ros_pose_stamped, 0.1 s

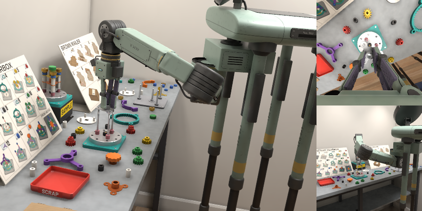R 592 78 149, 0 0 -100, -75 -66 0, 20. Base. Camera 694 1427 600, -19 -93 -31, -98 17 10
pose: {position: {x: 0.5918, y: 0.0778, z: 0.1490}, orientation: {x: -0.911, y: 0.413, z: 0.000, w: 0.002}}
gripper: {position: 0.0198}
base: {forward: 0.0000, left: 0.0000, turn_left: 0.000}

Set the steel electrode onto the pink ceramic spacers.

pose: {position: {x: 0.5918, y: 0.0778, z: 0.1421}, orientation: {x: -0.911, y: 0.413, z: 0.000, w: 0.002}}
gripper: {position: 0.0140}
